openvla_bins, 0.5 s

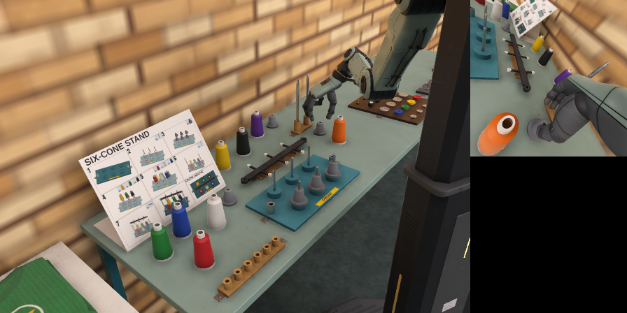R 351 -169 1697, 3 86 51, -100 4 -1, 50, tips 20 22 149, 31 91 150, 8 91 150, -13 48 80. Base. Camera 1667, -7 -85 -52

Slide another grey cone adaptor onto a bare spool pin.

131 123 137 128 128 128 110 128 128 128 128 128 128 128 128 128 128 128 128 128 128 128
